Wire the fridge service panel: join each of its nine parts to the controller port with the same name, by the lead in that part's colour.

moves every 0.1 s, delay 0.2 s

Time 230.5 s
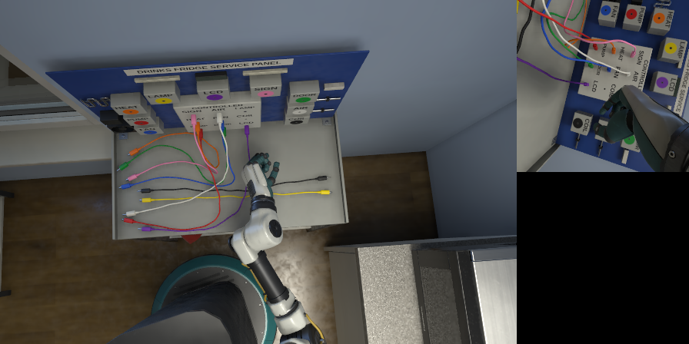C580 R516777307557551565427495568010t515529624i515564626m506544574r490540566l479539560e532772189

R553542497496529503500
R546539497497527503500
R537536497497524502500
R526528498497520502500
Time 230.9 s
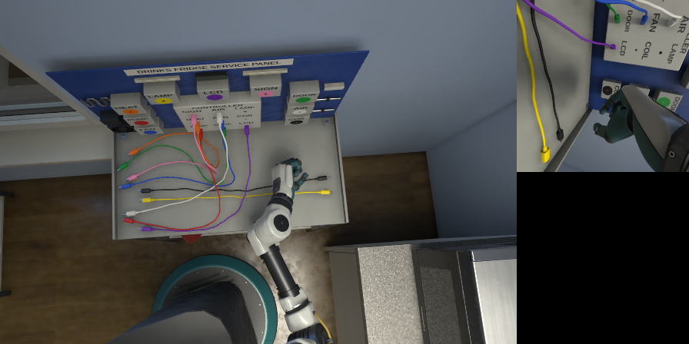C580 R538794305573558536458497591010t515529624i515564626m506544574r490540566l479539560e536770191

R516520499498514502500
R508511500499509501500
R503505499
R500501499500502500500
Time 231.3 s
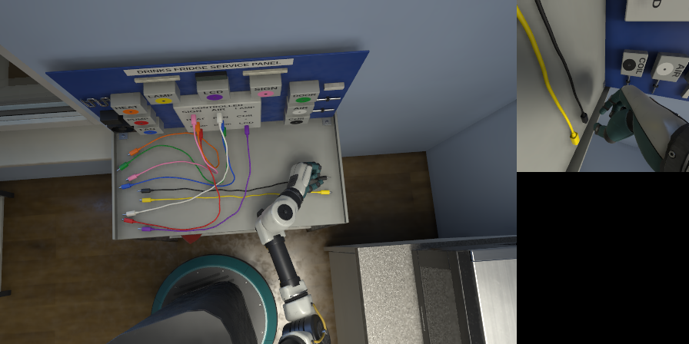C580 R550807303578562512485499599010t515529624i515564626m506544574r490540566l479539560e533771196

R499500499
hold
hold
hold
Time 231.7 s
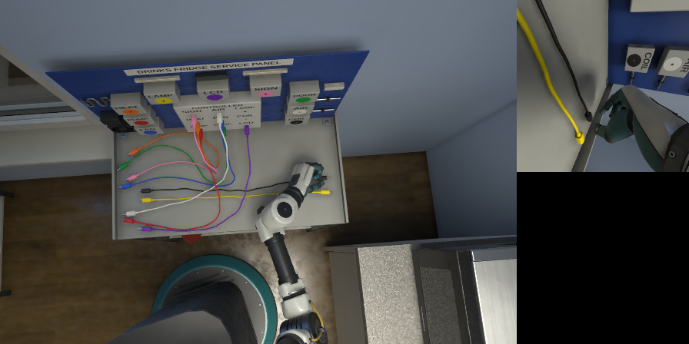C580 R551808302578562509489499599010t515529624i515564626m506544574r490540566l479539560e532772197

R500504500
R500510500
R500514500
R499514500
R500511500
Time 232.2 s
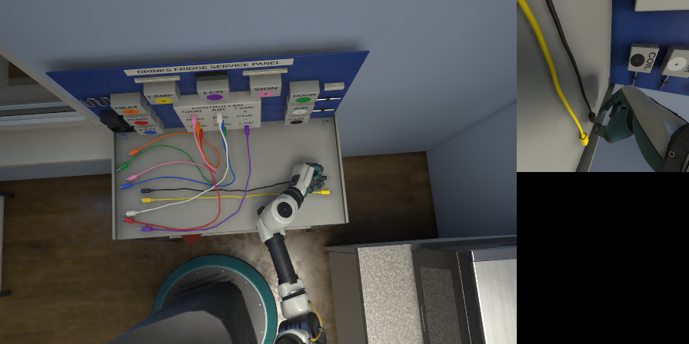C580 R551811302578562509489500599010t515529624i515564626m506544574r490540566l479539560e531772197

R499506500
R499502500
R499502499499500500500
Ri500501500
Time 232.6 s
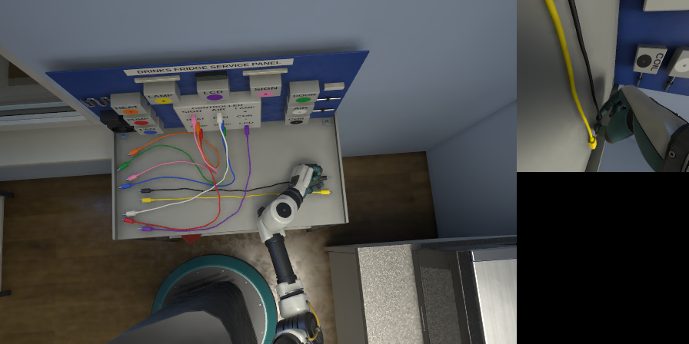C580 R551815303578561509489499599010t514529624i515564625m506544574r490540566l479539560e529773197

Rt501500501
hold
Rt501504500i501495500
Rt501506500
R500503500
R500503499t501505500i501493500
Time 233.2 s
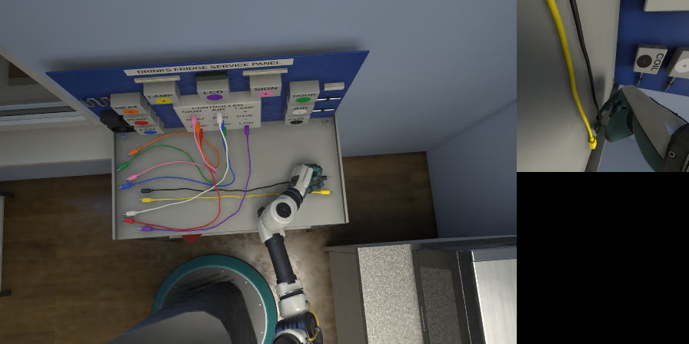C580 R551815303579561509489500599009t514530625i515564625m506544574r490540566l479539560e529773197

R500501498t501505500i501493500
R499496498499499501500t501505500i501493500
R498491499499496501500t501505498i502491497l500500499
R495486501499491500500t501515494i503483493m500499497r500500498l500500498
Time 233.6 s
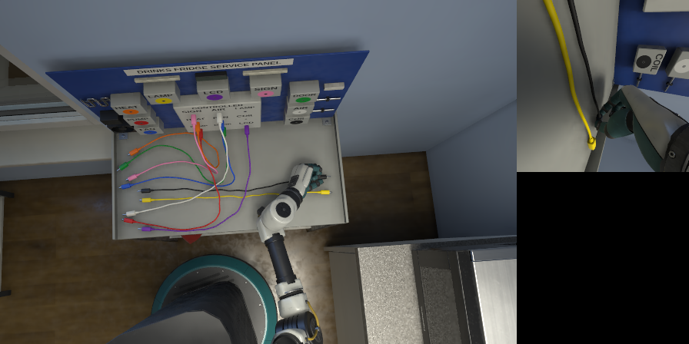C580 R551815303578561509489499599002t515536625i515561627m506544574r490540566l479539560e529773197

R489482503498485500500t502519492i504480491m500500497r500500497l501500497
R483479504498481501500t501513496i502488496m500500497
R478476506498477501500m500500497r500500497l501501497
R474475508498476501500t502512496m500500497r500500497
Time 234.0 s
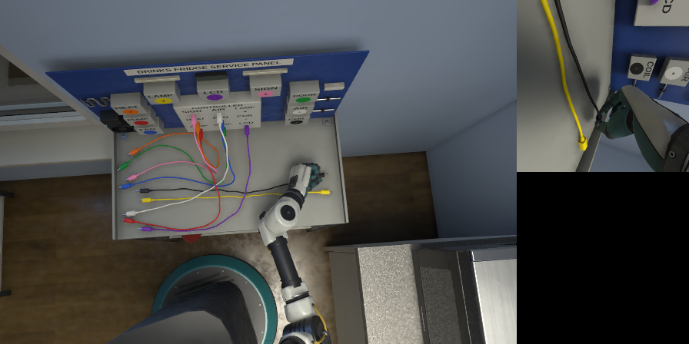C580 R548810304576562519474501597000t515536624i518558626m506544572r490540564l479539558e533771195

R471474510499475501500t503513496i501487495m500500497l500500498
R468474511499474502500t503516495i502484494m500500497r500500497l500500498
R466475512499474502500t503518493i502481492m500500497l500500498
R465475512499474502500t503521492i503480492m500500497r500501497l500501498
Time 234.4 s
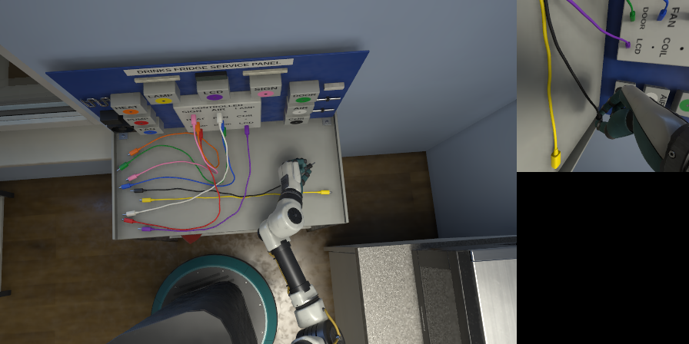C580 R538800308565564542444503583000t515536624i517559626m506544568r490540561l479539555e541767193

R465475512500474501500t503523490i504477490m500500497l500501498
R464476513500474501500t504526489i505475489m500500497
R464477513500474501500t504525489i503475488m500501498r499501499l500501498
R465479513500474502500m500501498r499501499
